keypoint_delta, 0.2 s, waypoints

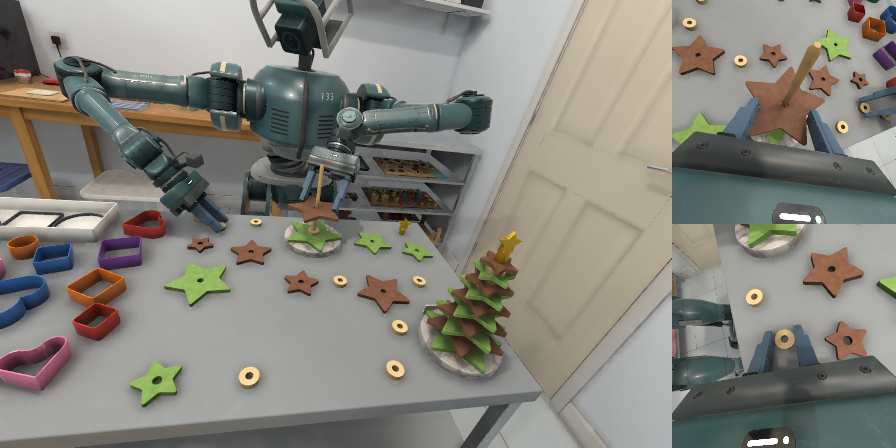R -213 389 614, 71 71 1, 1 0 -100, 28. L 9 307 623, -23 70 -67, -95 0 32, 68. Base. Camera 1205, 7 50 86, 99 -15 0

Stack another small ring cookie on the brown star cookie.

R500500500500500495500500504 L501539500502499499494501501 B500500500
